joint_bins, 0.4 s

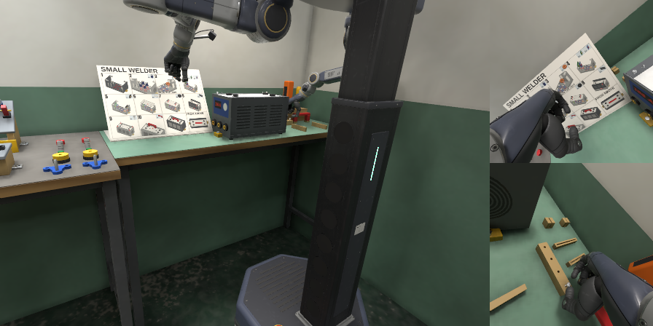R joints 71 73 -103 80 90 -40 -25, 529 -334 857, 0 0 -100, 87 49 0, 8, tips 17 30 106, 18 64 107, 6 43 74, -10 40 66, -21 39 60. L joints 79 96 -89 114 72 -59 42, 467 305 1037, 0 0 -100, -100 -1 0, 16, tips 17 -25 106, 17 -69 107, 7 -43 74, -10 -41 66, -21 -39 60. Torso joints 604. Base. Camera -550 689 1104, 78 -53 -34, -55 -83 5

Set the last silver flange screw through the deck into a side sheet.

127 125 127 125 127 130 125 21 128 128 128 128 128 128 128 128 128 128 128 128 128 128 128 128 128 128 128 128 128 128 43 128 128 128 128 128 128 128 128 128 128 128 128 128 128 128 128 128 128 128
